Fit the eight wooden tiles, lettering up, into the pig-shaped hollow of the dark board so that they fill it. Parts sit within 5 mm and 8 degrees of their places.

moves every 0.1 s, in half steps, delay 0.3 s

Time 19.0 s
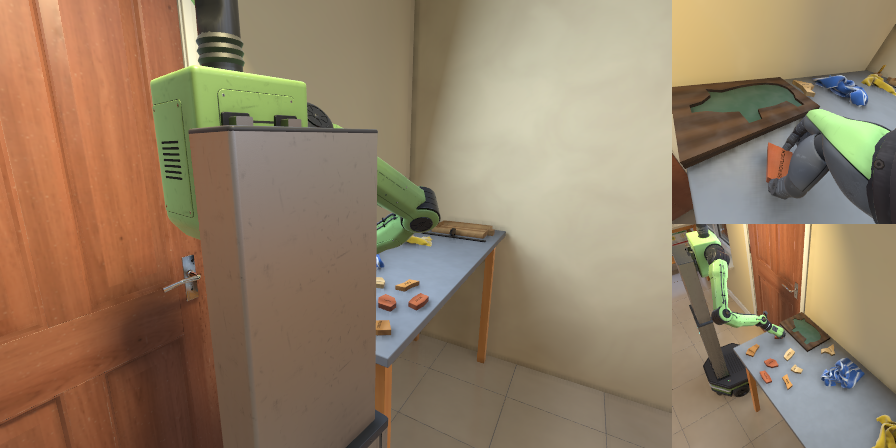C513 R484624514467594501506501600030t515515624i514575625m506544567r490541559e550537455

R510472563510570508500
R514478564510570508500
R518486559507564504500m500501499r500501499
R520494551505556504500
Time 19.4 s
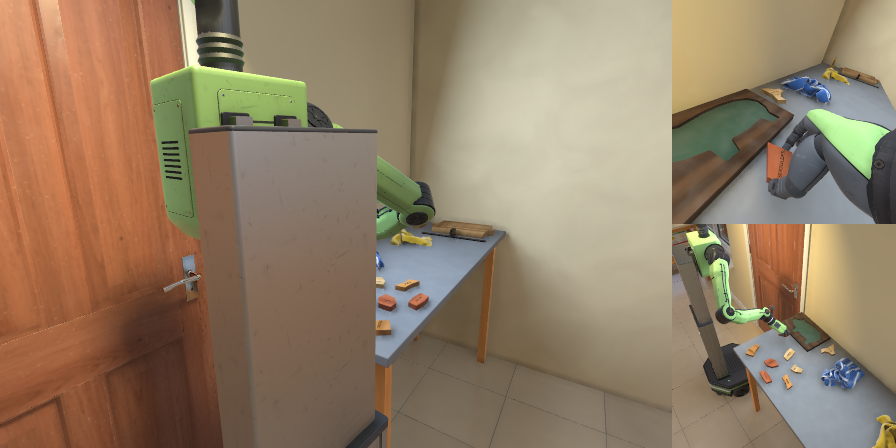C513 R485615526469593519546497589030t515515624i515575625m506544564r490542556e546540458

R518502540501546503500
R516506529501536503500
R513508519499528502500
R510508514499522502500
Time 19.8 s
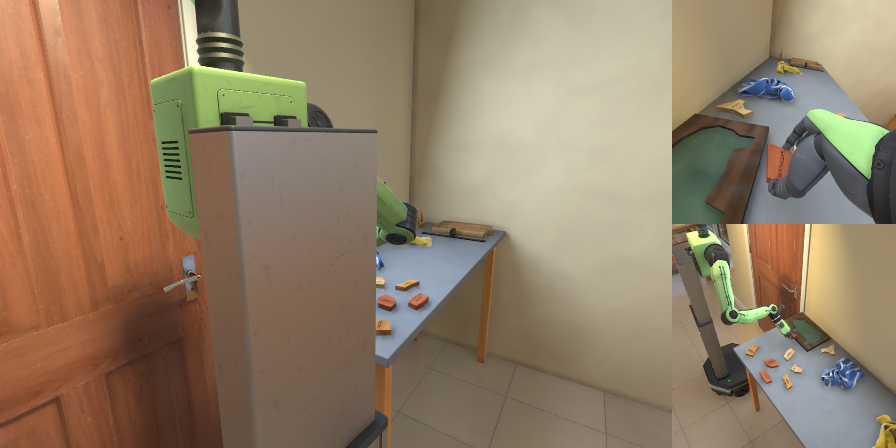C513 R489614536475591533575497566030t515515624i515575625m506545563r490543556e538550458

R504506506499514502500
hold
hold
hold
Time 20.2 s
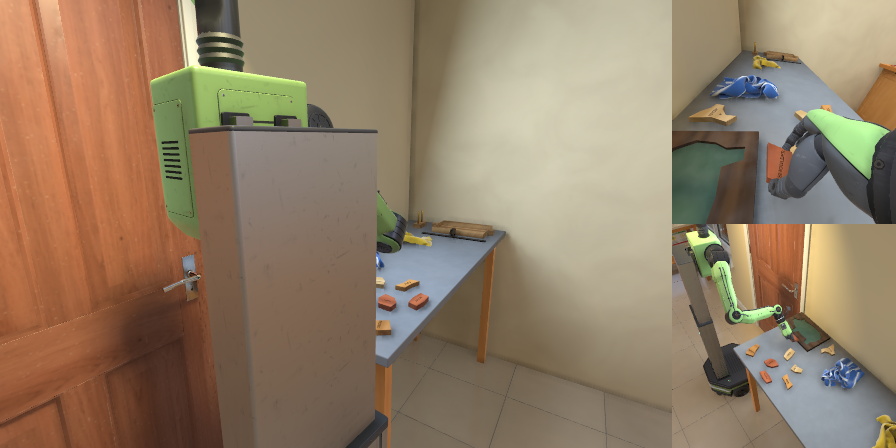C513 R491616540480591536587499550030t515515624i515575625m506545563r490543556e531556460

hold
B500500501
B503500511
B508500528
R495500502 B513501546
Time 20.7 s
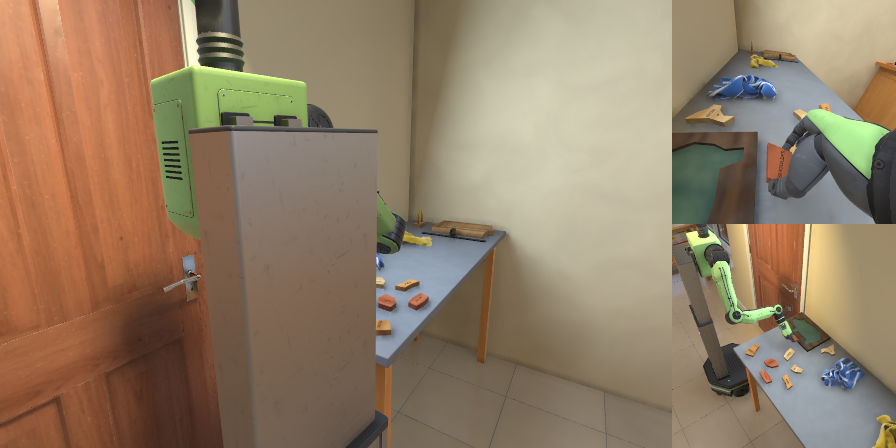C513 R491616540480591536587499549030t515515624i515575625m506545563r490543556e531556460

B517501559
R492500504 B519501564
B518501561
B515501551
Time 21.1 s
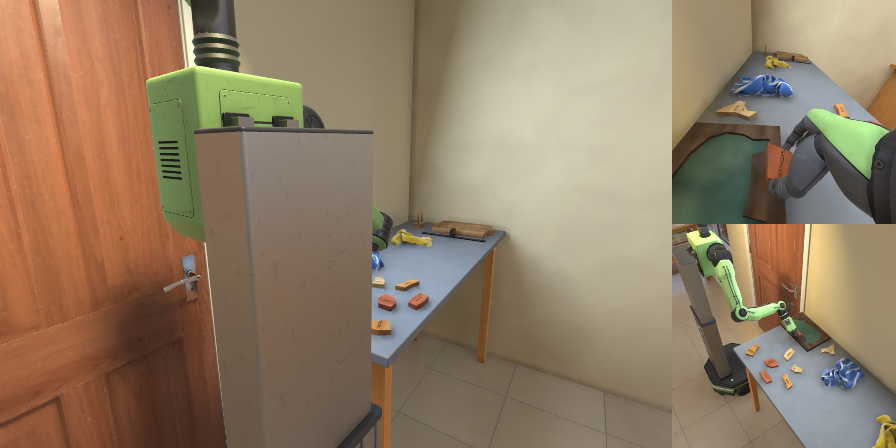C513 R469616545476591534581499559030t515515624i515575625m506545563r490543556e517556469

B510500535
B505500516
R507500498
hold
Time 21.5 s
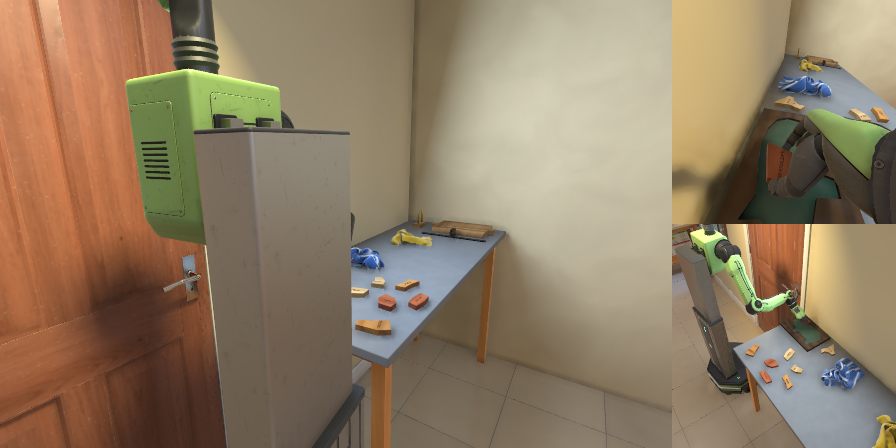C513 R440616547472591530572499570030t515515624i515575625m506545563r490543556e500556478

hold
hold
hold
hold
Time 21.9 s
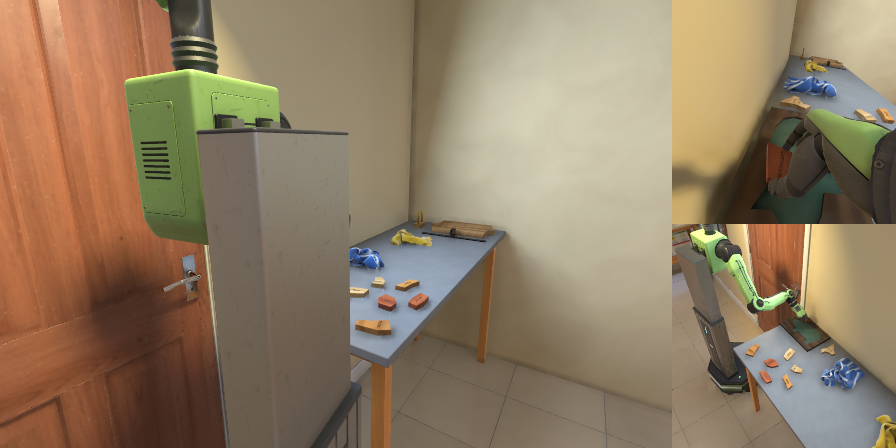C513 R438616547471591530571499571030t515515624i515575625m506545563r490543556e497556480

hold
Rt502521496
hold
hold
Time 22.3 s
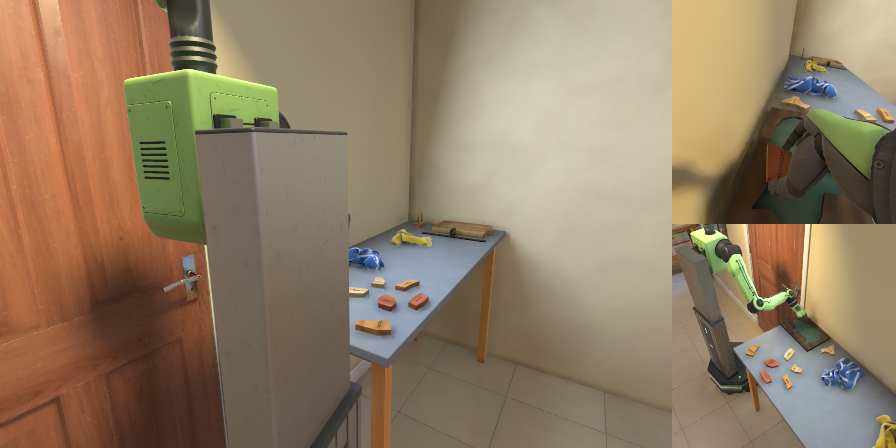C513 R438616547471591530571499571030t515515624i515575625m506545563r490543556e497556480

R506524506494502494500
R513544511487502487500
R510540508
R505520504495500496500
R502512501
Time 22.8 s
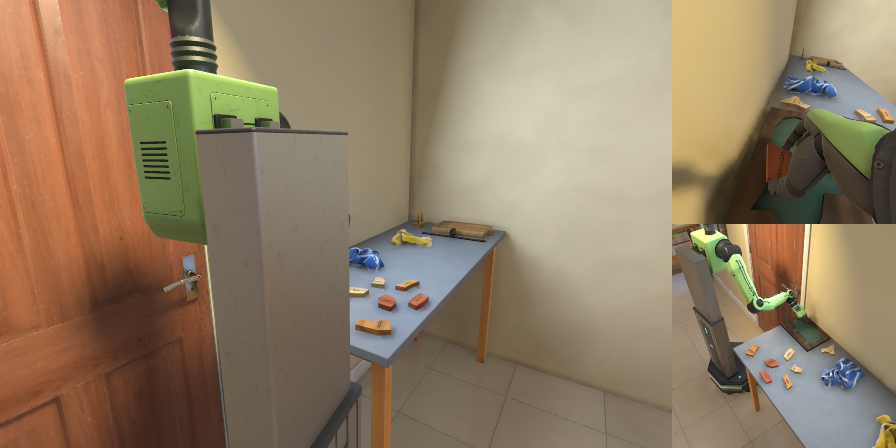C513 R439619548474593528571499570030t515515624i515576625m506545563r490543556e494558479

R501510498
R501510498499500502500
R500510500
R497508501498500499500
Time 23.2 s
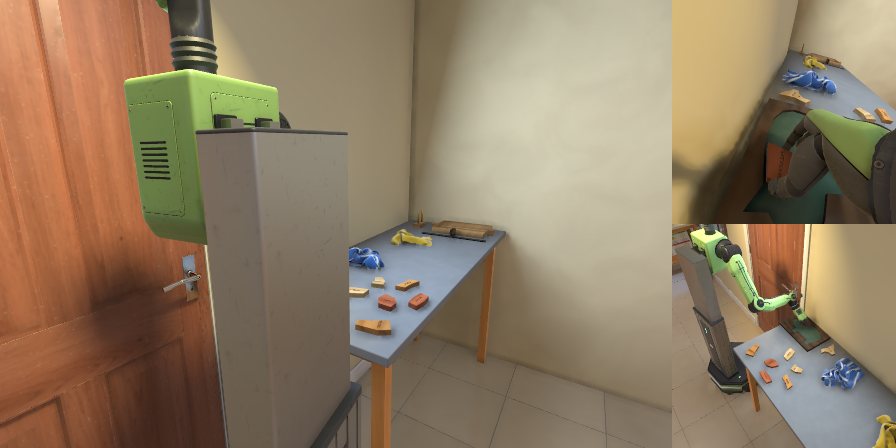C513 R440624549477594524571499570030t515515624i515576625m506545563r490543555e492559479

R495504502498500499500
R496502501
hold
R498500499
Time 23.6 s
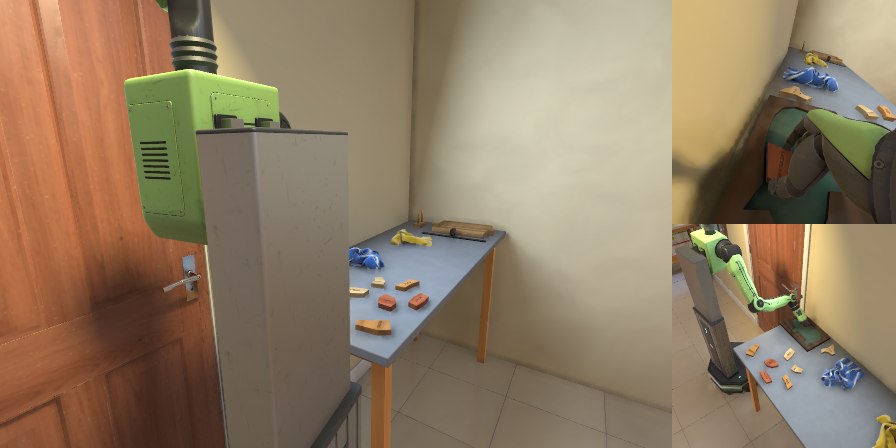C513 R440626549477594523571500570030t515515624i515576625m506545563r490543555e491560478

hold
Rt502516498i502484497
Rt501505499i501494499
R500498500t500499500i500501500
Rt500498500i500502500
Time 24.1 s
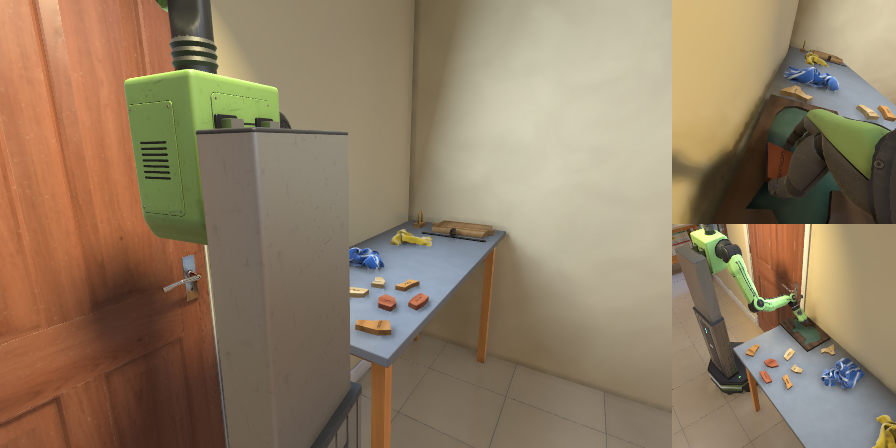C513 R439626549477595523571501570030t515515624i515576625m506545563r490543555e491561478

R500496500502500501500t500497500i500503500
R500490500t500496500i500504500
R500484500504500501500t500495500i500506500m500499505r500498505
R501476498506500502500t500498500m500499506r500497506
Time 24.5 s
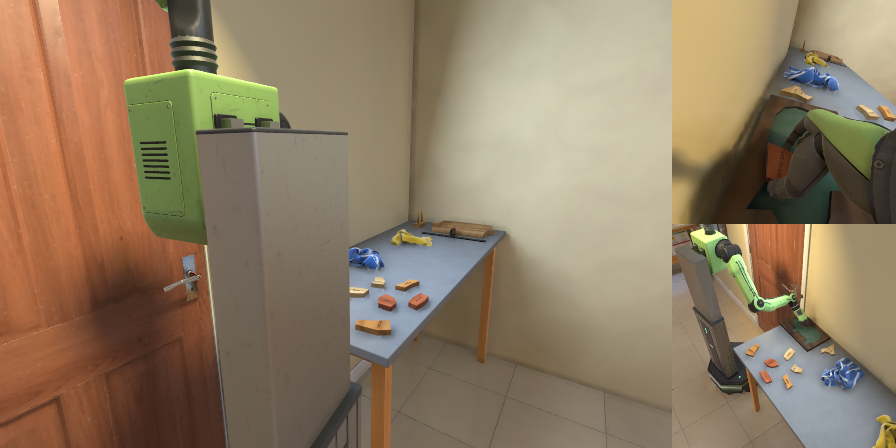C513 R439626549477595523571500570034t515513624i515578626m506545563r490543555e491560478

R501472498506500502500m500500506r500498508
R501474498506500502500m500500506
R499482497504500501500m500500505r500500504
R498490499m500499504
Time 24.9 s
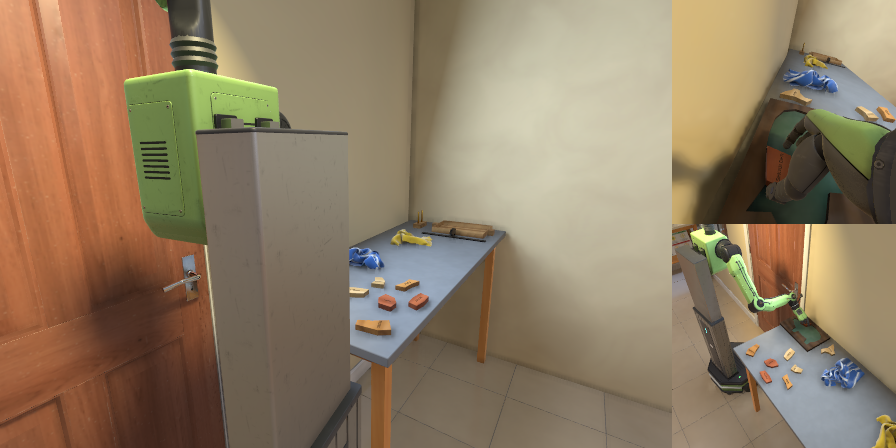C513 R439622549476593526571499570040t515509624i515584626m506544568r490540561e494558479

R498496499502500501500
Rm500500501
hold
R500498500499498497500t500496500i500504500
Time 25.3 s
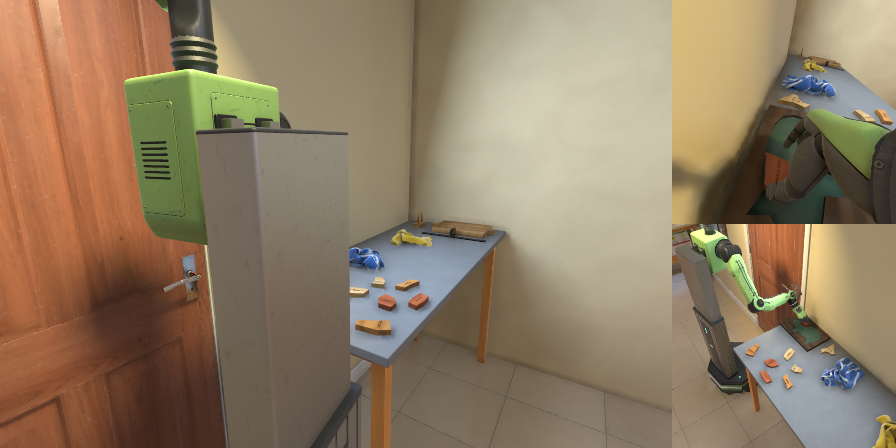C513 R439619549475593528571498570040t515509624i515584625m506543573r490540565e495557480

R500490500496486486500
R501482498493474470500t500497500
R506478496489462458500
R508478494487456451500
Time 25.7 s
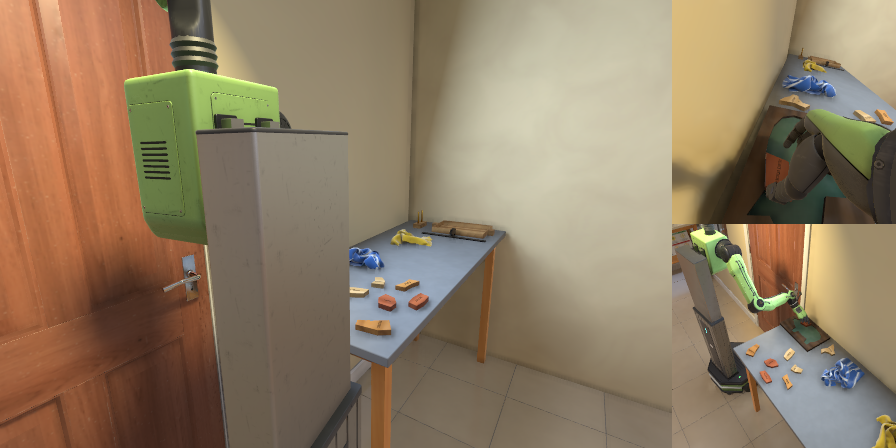C513 R439618549476593528570497571043t515507624i515586626m506544574r490540566e495557480

R513484492484452448500
R518492491482452447500
R518504489479452451500
R518510489479454455500
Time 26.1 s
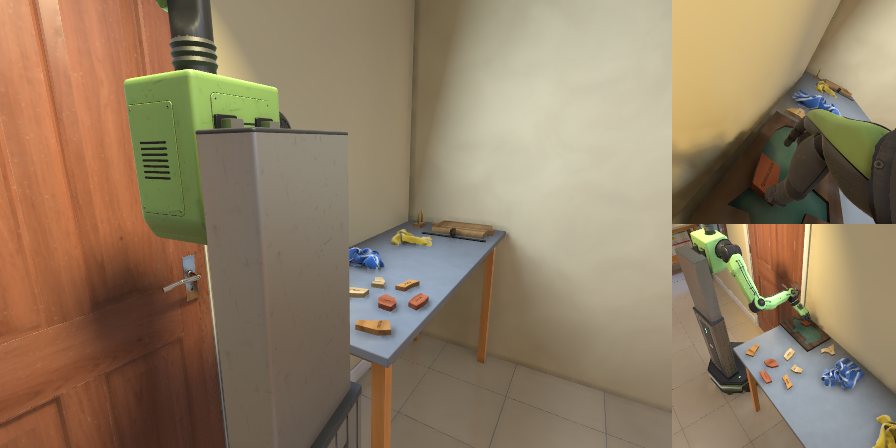C513 R442614547499599517545486588046t515505624i515588625m506544574r490540566e495555483

R514516490481460462500
R511518491483468471500
R507518492486476478500
R504514493490482486500
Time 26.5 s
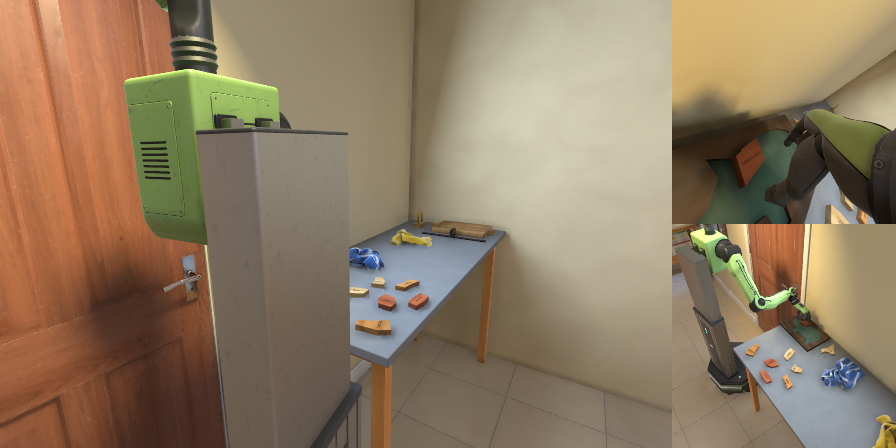C513 R447615545529595508508489599046t515505624i515588625m506544574r490540566e495555482

hold
R501502498499498497500
hold
hold
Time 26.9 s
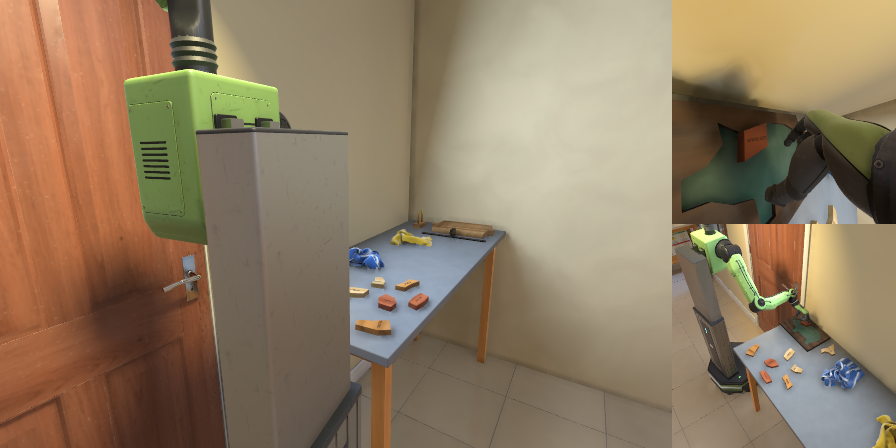C513 R448618544541591506491498600046t515505624i515588625m506544574r490540566e494556481

R498500499500500500500
B501500492
R500500500 B504500478
B507500461
R502502501 B509500448
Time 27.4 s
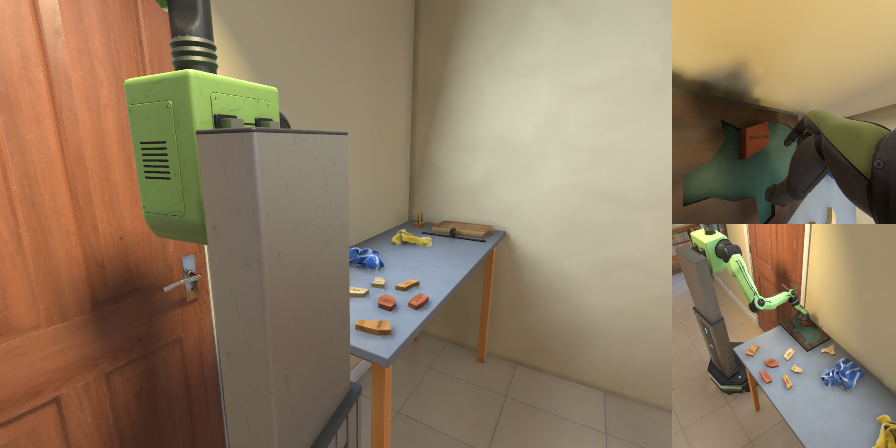C513 R449618544542591505491498600046t515505624i515588625m506544574r490540566e494556481

R502502501 B510499437
R503500499 B511499429
B512499425
R503498499 B512499426
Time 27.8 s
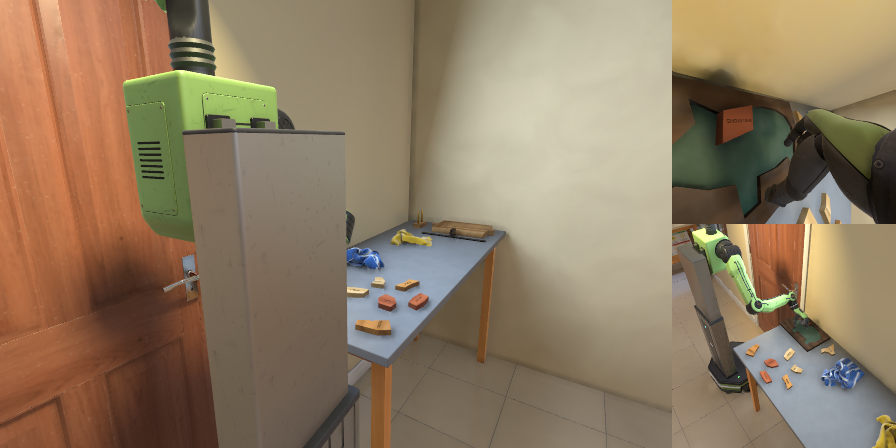C513 R462618545542591501501498600046t515505624i515588625m506544574r490540566e501556479

B512499430
R500500500 B511499437
B509499448
R498500499 B506500461
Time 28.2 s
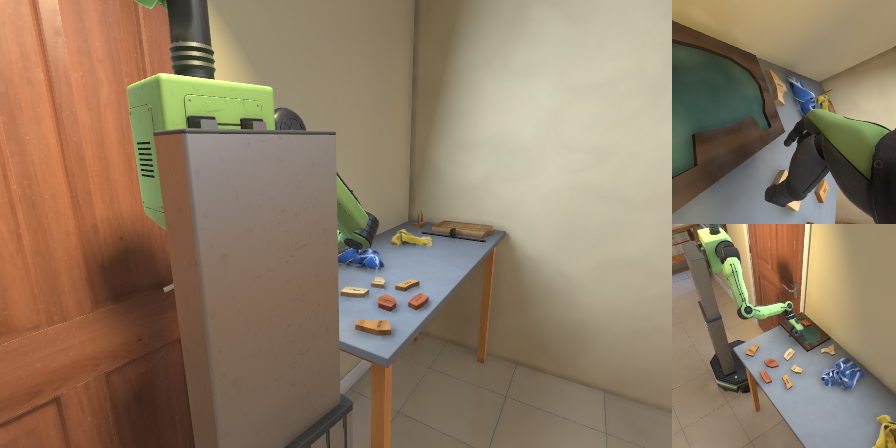C513 R496618542541591491524498597046t515505624i515588625m506544574r490540566e520556468

R498498499 B503500477
hold
R497498501
hold
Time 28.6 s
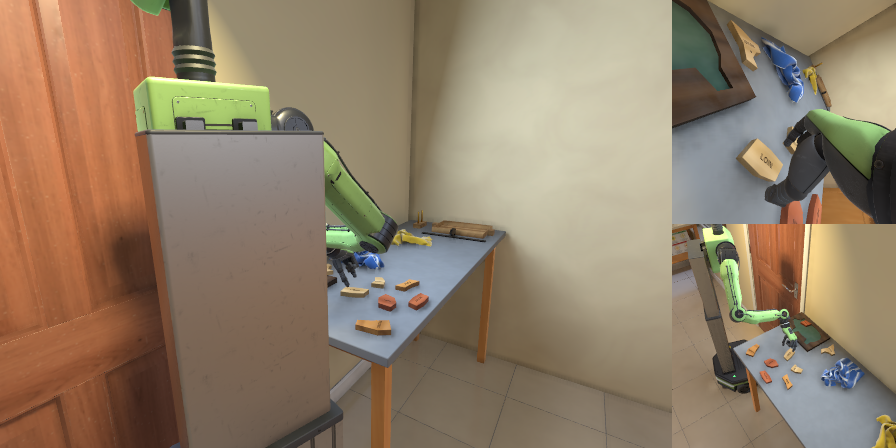C513 R514619538540591486537498593046t515505624i515588625m506544574r490540566e526556461

hold
hold
R500524513502500507500
R500548525502502511500
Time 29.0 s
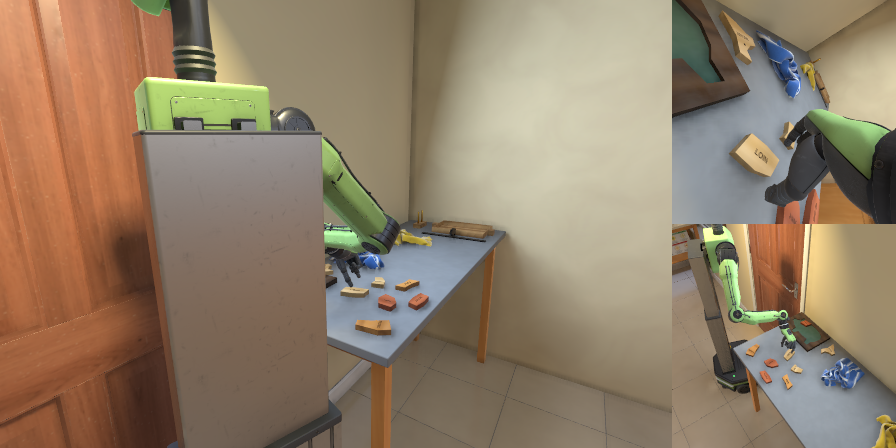C513 R515618537540591485538498592046t515505624i515588625m506544574r490540566e526556461

R499554521502502513500
R501544511503500510500
R502530501502498507500
R503514499
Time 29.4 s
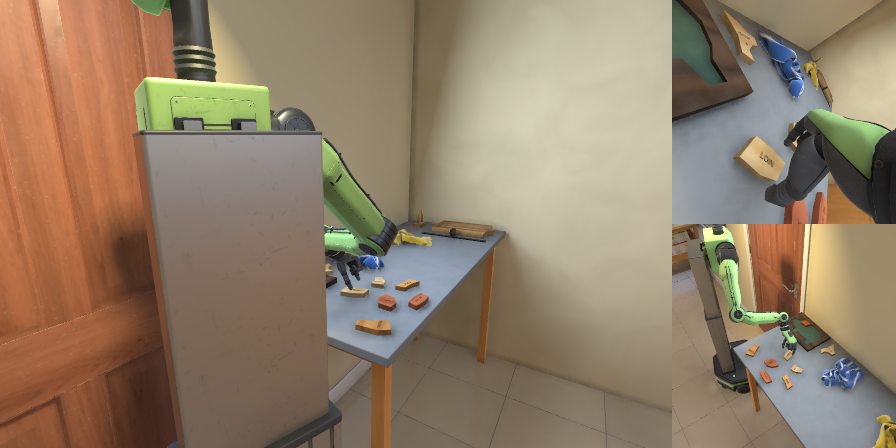C513 R515623540536592486539499592046t515505624i515588625m506544574r490540566e524558462

R501504498
hold
hold
R501500498t500509500i500492500
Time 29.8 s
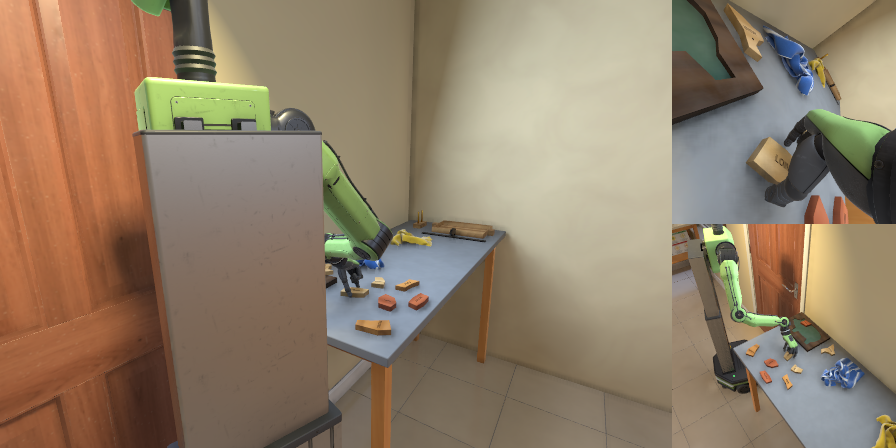C513 R515630541531594487538500592046t515505624i515588625m506544574r490540566e521560461

R504498495t500513500i500488500
Rt500512500i500489500
Rt500504500i500496500
R500500500500500500500t501510499i501490499m500500497r500501498
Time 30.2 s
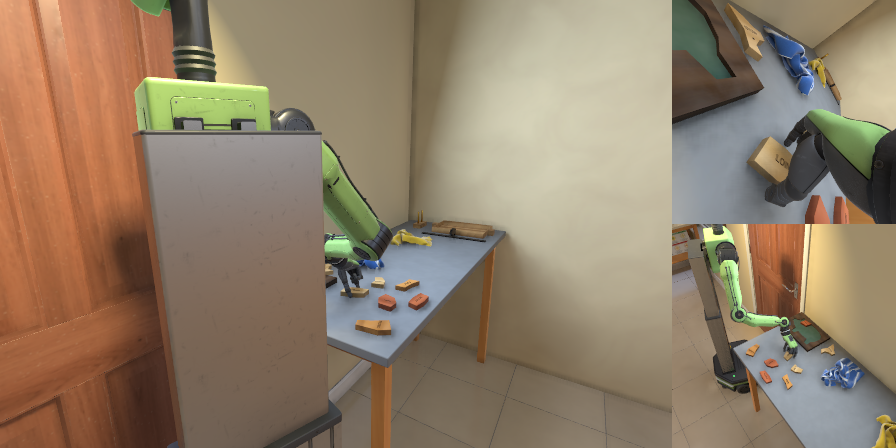C513 R515630541531594487538500592039t515510624i515584626m506544574r490540566e522560461

Rt501517497i502483497r500500497
Rt501519496i502481496m500500497r500500497
Rt501521496i502479496m500500497r500500497
Rm500500497r500500497
R500496500m500500497
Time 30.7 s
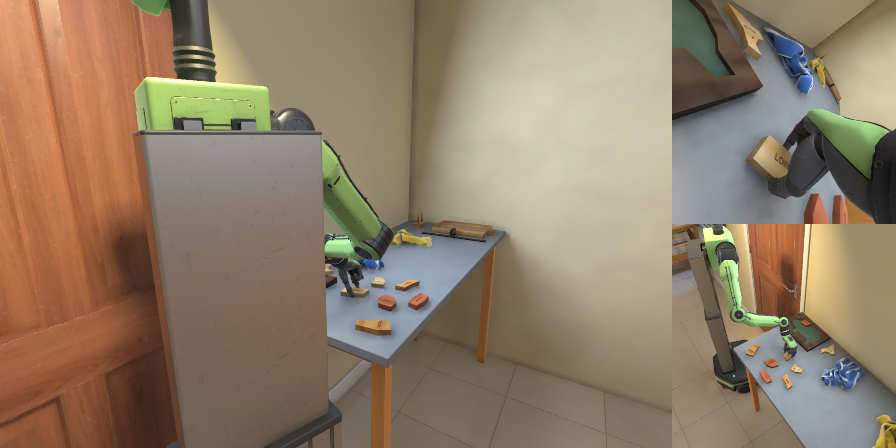C513 R515630541531594487538500592029t515517624i515578625m506544571r490540563e522560461

R500478500499500496500m500500497r500501497
R497460497499496491500
R493452485501482490500m500500497r500501497
R485456470504464493500
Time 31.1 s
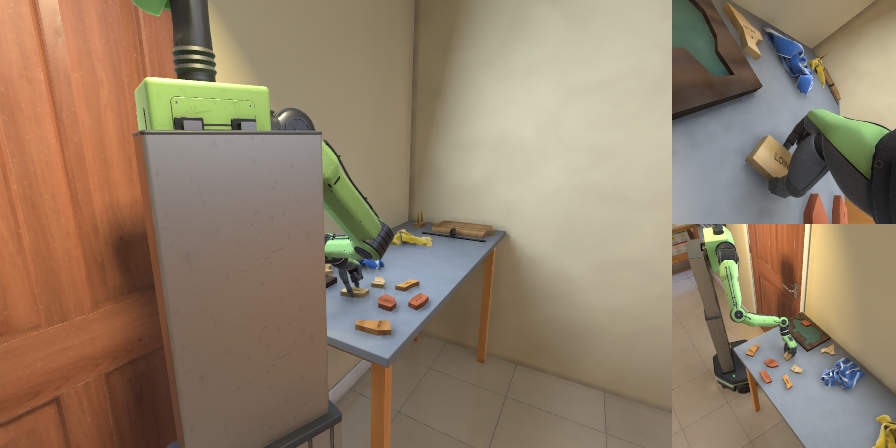C513 R515629541532594487538500592029t515517624i515577625m506544567r490541560e523560461

R477458456508444496500m500500497r500501498
R468460451506432500500
R465462454502426501500m500501498r500501499
R465470461496428501500
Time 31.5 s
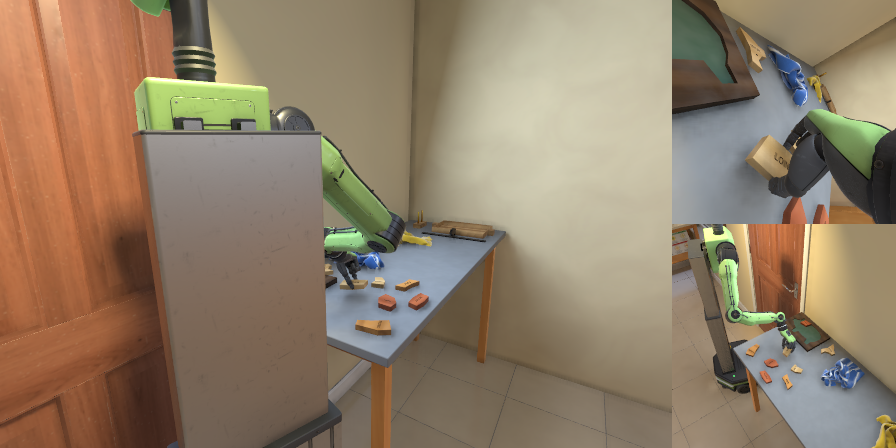C513 R513619536539592499515495599029t515517624i515577625m506544564r490542557e534551457

R473488461489440501500
R484506461485452501500
R494514462485464501500
R499514466487474502500
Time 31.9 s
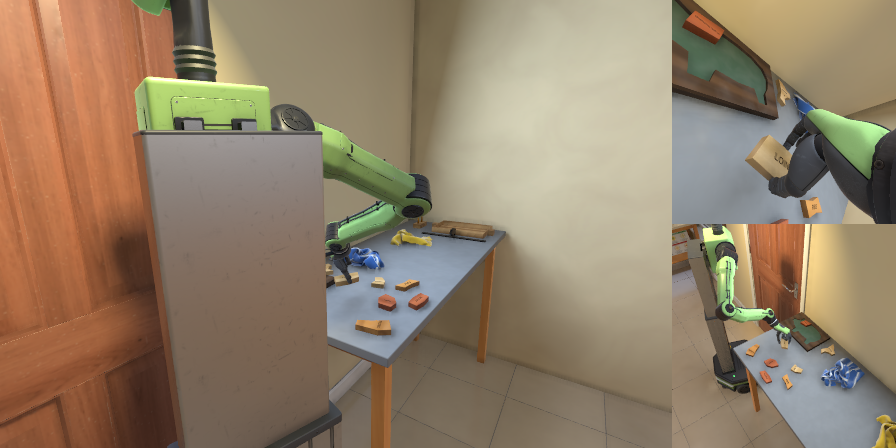C513 R506613528536592515467498594030t515517624i515577625m506545562r490543556e547528461

R501508479491486501500
R503502492
hold
hold
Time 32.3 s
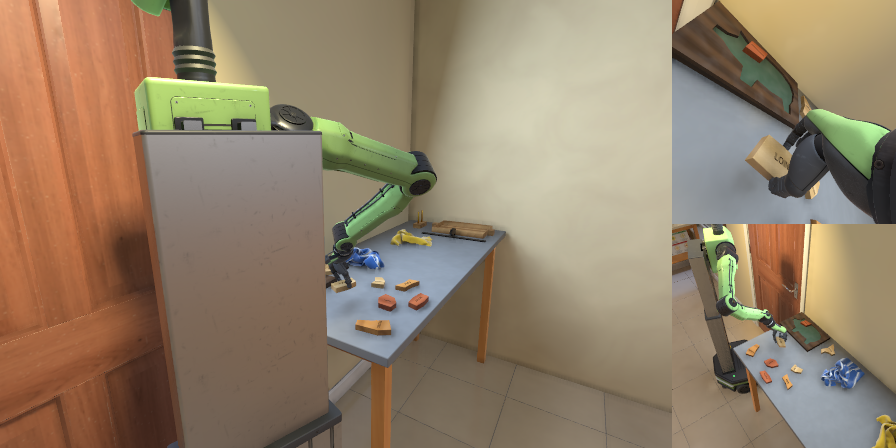C513 R505615522532594513449505586030t515517624i515577625m506545562r490543556e549519465

B501500499
B509500495
B523500487
R497502503 B538499479
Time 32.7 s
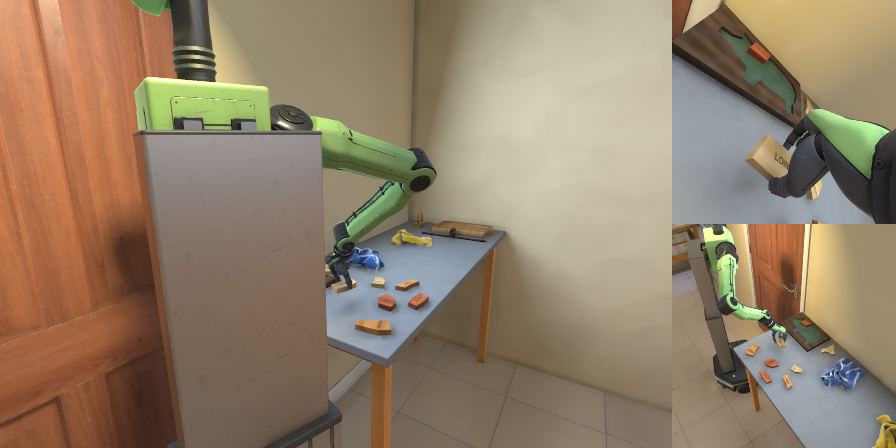C513 R506615522532594513449506586030t515517624i515577625m506545562r490543556e549518466

B550499472
B557498469
B558498469
R503500499 B552499472
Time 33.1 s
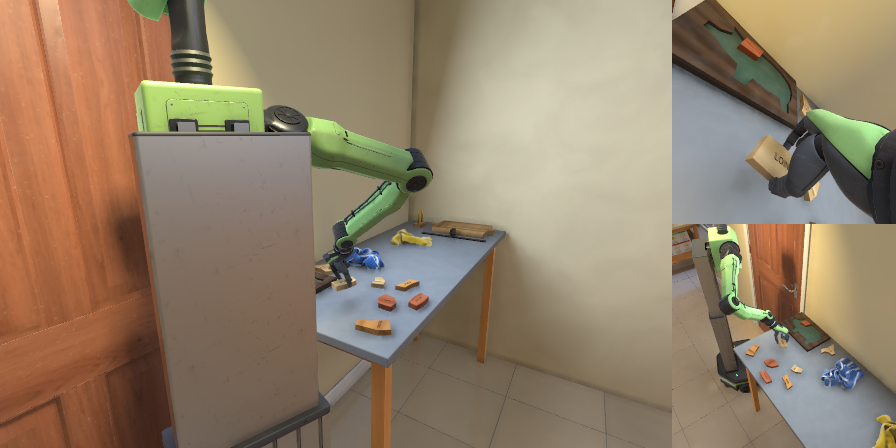C513 R505615527532594512452505588030t515517624i515577625m506545562r490543556e546518469

B541499479
B526500485
B511500495
R500496494 B501500511
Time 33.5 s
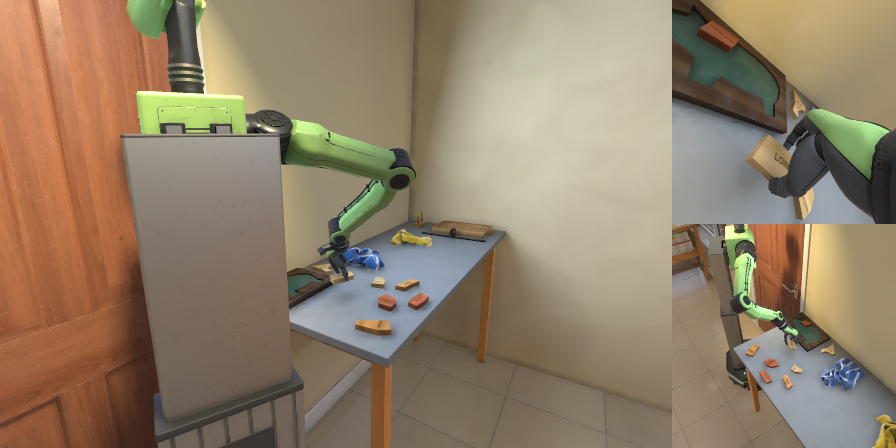C513 R504616544534594508461506592030t515517624i515577625m506545562r490543556e539518482

B498500527
B499500544
B500500557
R494500506 B500500568
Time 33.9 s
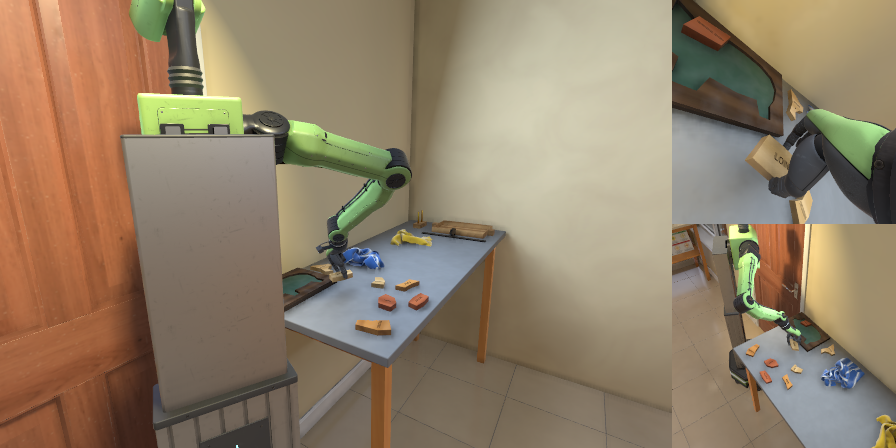C513 R501615546533594509459506591030t515517624i515577625m506545562r490543556e537518486

B500500573
B500500573
B500500568
B500500560
